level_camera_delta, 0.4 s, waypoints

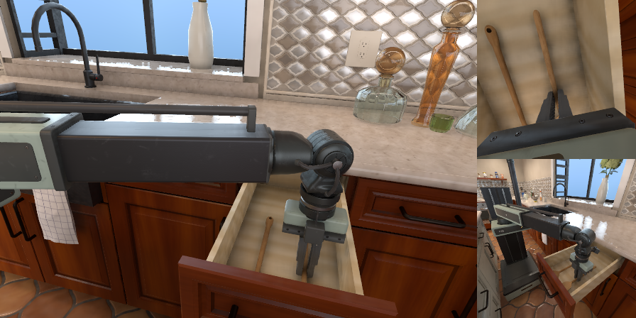R 153 436 425, -1 100 0, 97 1 -24, 10. Camera 1201, 2 42 91, 100 -4 0

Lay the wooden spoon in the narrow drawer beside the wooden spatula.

R498500496500500500490
